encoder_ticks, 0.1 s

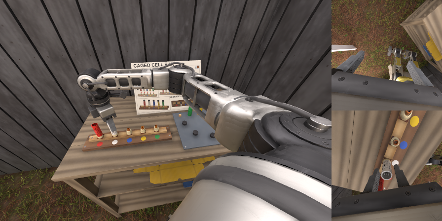R joints 86 27 -86 80 -94 91 -35, 513 -122 85, 0 0 -100, -100 3 0, 37. L joints -4 127 25 107 131 -95 29, 340 331 318, 0 0 -100, 0 -100 0, 110. Torso joints 410. Base. Head -44 38. Camera 102 -60 437, 57 -54 -62, -69 -72 0
3028,2358,1066,2963,982,3085,1647,37,1999,3493,2335,3264,3538,968,2374,110,410,0,0,2048,1549,2484

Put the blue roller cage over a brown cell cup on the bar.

3042,2358,1072,2965,992,3099,1649,37,2000,3492,2335,3265,3538,968,2374,110,410,0,0,2048,1550,2484
